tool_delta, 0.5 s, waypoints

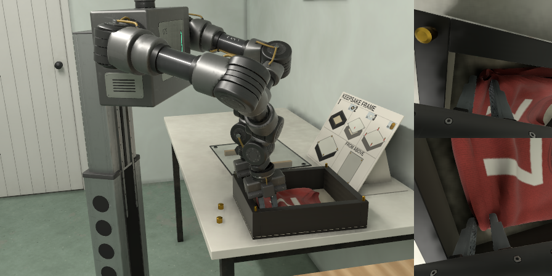R 162 598 1182, 16 98 11, 98 -18 13, 22. L 144 597 1318, 19 98 -6, 98 -18 13, 22. Base. Camera 639, -1 29 96, 100 4 0

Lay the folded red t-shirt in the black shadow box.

R505515405513499501500 L502515405512501499500 B500500500
